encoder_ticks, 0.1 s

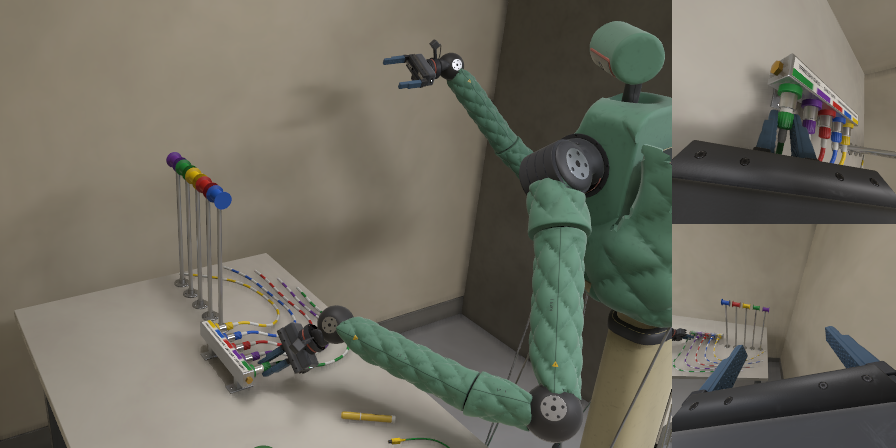R joints 53 19 -26 105 -96 57 -45, 826 35 1383, 29 95 -7, 87 -23 43, 110. L joints -38 30 43 116 18 -54 -96, 386 839 851, 52 57 -63, 81 -11 57, 18. Torso joints 772. Camera -729 1644 1855, 68 -61 -41, -65 -76 5
2655,2262,1751,3238,954,2701,1533,110,1611,2386,2540,3368,2253,1438,959,18,772

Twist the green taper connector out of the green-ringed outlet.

2654,2263,1751,3239,954,2701,1533,110,1610,2377,2540,3382,2240,1430,965,0,773
